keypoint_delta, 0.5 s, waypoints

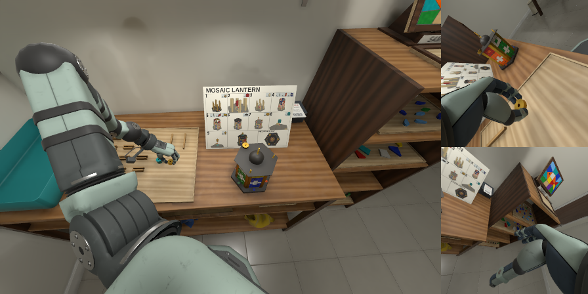R 403 262 82, 1 100 0, 55 -1 84, 81, tips 13 -10 103, 18 89 104, 3 90 105, -11 90 102. L -214 596 375, 0 100 0, -100 0 -4, 18, tips 14 -23 104, 20 -52 105, 5 -53 105, -8 -34 49. Base. Head 33 53. Camera 684, 0 80 60, 100 0 0

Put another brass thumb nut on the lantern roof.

R500500501500500498500502498 L630430510515500495485500505t500486496i500505498m500508497r500500499 B500500500 E497498
